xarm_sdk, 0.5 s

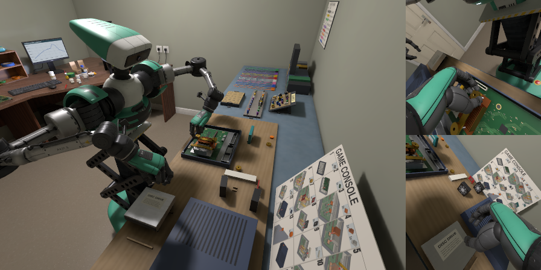R 398 -323 164, 0 0 -100, 91 42 0, 32, tips 15 23 125, 23 71 126, 6 70 126, -10 40 66, -22 39 60. L 377 90 77, -1 0 -100, 50 87 -1, 13, tips 20 -32 124, 24 -59 125, 5 -62 126, -10 -43 56, -22 -42 51. Base. Camera 698 -702 644, -29 78 -55, 94 34 -1
right.set_servo_cartesian([397.6, -323.3, 163.5, 179.8, 0.1, 114.6])
right.set_gripper_position(284)
right.move_thumb(15.2, 23.3, 124.6)
right.move_index(23.3, 70.7, 125.9)
right.move_middle(5.8, 70.1, 125.5)
right.move_ring(-9.9, 40.1, 66.4)
right.move_little(-21.6, 38.8, 59.6)
left.set_servo_cartesian([376.8, 89.7, 77.2, -179.5, -0.5, 150.3])
left.set_gripper_position(114)
left.move_thumb(19.8, -32.5, 124.3)
left.move_index(24.5, -59.0, 125.1)
left.move_middle(5.3, -61.7, 125.5)
left.move_ring(-10.2, -43.0, 56.0)
left.move_little(-21.8, -41.6, 50.6)
base.move(0.0, 0.0, 0.0)

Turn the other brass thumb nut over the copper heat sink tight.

right.set_servo_cartesian([397.9, -323.8, 163.2, 179.8, 0.1, 114.6])
right.set_gripper_position(281)
right.move_thumb(15.4, 23.4, 124.6)
right.move_index(23.3, 70.6, 125.9)
right.move_middle(5.8, 70.2, 125.5)
right.move_ring(-9.9, 40.0, 65.9)
right.move_little(-21.4, 38.7, 59.7)
left.set_servo_cartesian([377.6, 88.1, 81.5, -179.9, -0.4, 150.1])
left.set_gripper_position(169)
left.move_thumb(19.3, -29.2, 124.8)
left.move_index(24.8, -62.7, 125.5)
left.move_middle(5.3, -65.5, 126.2)
left.move_ring(-10.7, -42.4, 55.7)
left.move_little(-21.1, -40.8, 51.2)
base.move(0.0, -0.1, 0.0)
